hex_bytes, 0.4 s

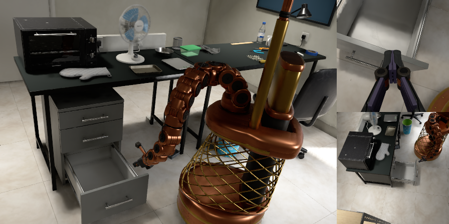R -67 1049 1331, -49 70 51, 62 -13 77, 0. Camera 1469, 5 47 88, 99 -11 0

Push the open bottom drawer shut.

6CC7D18BB7CF7F981EFFF
